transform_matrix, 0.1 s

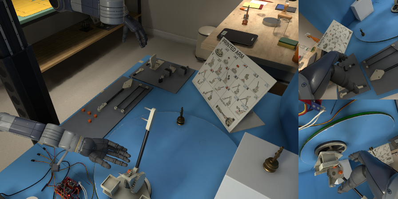R 616 -189 127, 100 -5 0, 4 71 -71, 96, tips 15 -12 123, 21 106 124, 4 106 126, -13 107 122, -28 104 103. L 316 393 252, 0 0 -100, -100 0 0, 96, tips 15 12 123, 21 -106 124, 4 -106 125, -13 -107 122, -28 -104 102. Base. Camera 947 -541 816, -38 66 -65, 87 49 -1
right matrix: -0.032 0.035 0.999 0.616 -0.705 0.708 -0.048 -0.189 -0.708 -0.706 0.002 0.127; gripper: 0.096; thumb: 0.015 -0.012 0.123; index: 0.021 0.106 0.124; middle: 0.004 0.106 0.126; ring: -0.013 0.107 0.122; little: -0.028 0.104 0.103
left matrix: 0.000 -1.000 0.002 0.316 -1.000 0.000 0.003 0.393 -0.003 -0.002 -1.000 0.252; gripper: 0.096; thumb: 0.015 0.012 0.123; index: 0.021 -0.106 0.124; middle: 0.004 -0.106 0.125; ring: -0.013 -0.107 0.122; little: -0.028 -0.104 0.102
base: 0.000 0.000 0.000

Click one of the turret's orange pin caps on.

right matrix: -0.032 0.036 0.999 0.616 -0.705 0.707 -0.048 -0.189 -0.708 -0.706 0.003 0.127; thumb: 0.015 -0.010 0.124; index: 0.021 0.105 0.124; middle: 0.004 0.105 0.126; ring: -0.013 0.106 0.122; little: -0.028 0.103 0.103
